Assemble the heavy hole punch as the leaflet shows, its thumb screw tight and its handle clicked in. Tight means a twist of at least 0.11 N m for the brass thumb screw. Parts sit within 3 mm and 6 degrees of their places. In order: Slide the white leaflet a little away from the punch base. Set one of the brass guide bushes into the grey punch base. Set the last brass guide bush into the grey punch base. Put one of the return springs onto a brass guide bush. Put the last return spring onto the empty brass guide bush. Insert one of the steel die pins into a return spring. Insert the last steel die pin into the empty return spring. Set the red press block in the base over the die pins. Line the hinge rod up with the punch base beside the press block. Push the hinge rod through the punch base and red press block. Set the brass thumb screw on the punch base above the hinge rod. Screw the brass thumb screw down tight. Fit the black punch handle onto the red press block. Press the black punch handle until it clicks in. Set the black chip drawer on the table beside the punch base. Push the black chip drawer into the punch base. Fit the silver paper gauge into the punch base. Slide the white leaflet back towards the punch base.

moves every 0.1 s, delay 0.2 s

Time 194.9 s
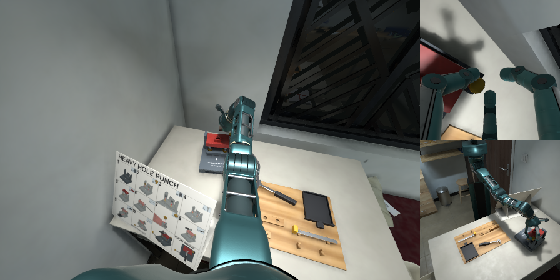C546 R529646409526585546596474495034t500475653i522513652m478512653e520601317 E534546

R498504503
R495502503
R495500499
R496500495
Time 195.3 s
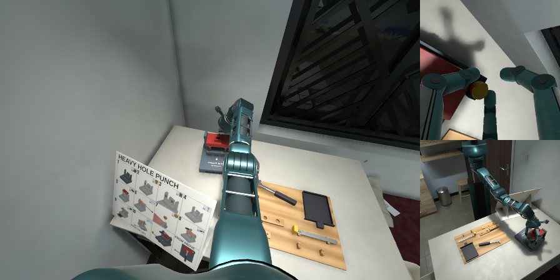C546 R529649410526585546596473495034t500475653i522513652m478513653e519599318 E534546

R496501493
R495500493
R494500494
R493500495m501499499
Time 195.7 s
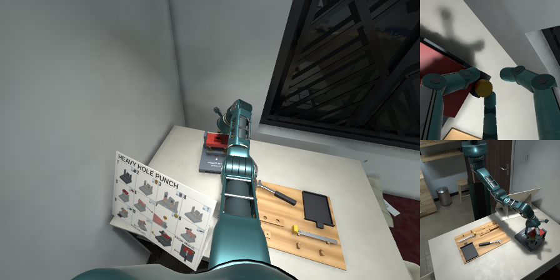C546 R527649408526585546596473495035t500475653i522513652m477513653e518604316 E534546

R493500496m502499499
R494501497
R500500496
R505500493m504498498
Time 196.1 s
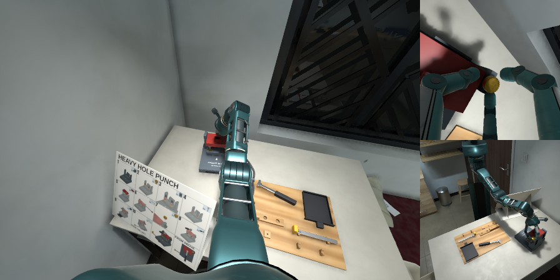C546 R525648406526584547596473495036t500475653i522513652m475514653e517607314 E534546

R510500492m504498498
R512500494m501499500
R508500499m499500501
R504500505
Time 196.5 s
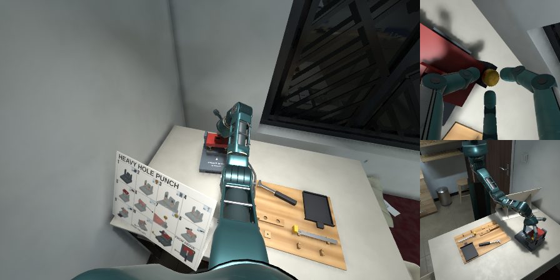C546 R529648403526585546596473495034t500475653i522513652m479512652e519610313 E534546

R501500508
R501499508
R502500507
R504500507
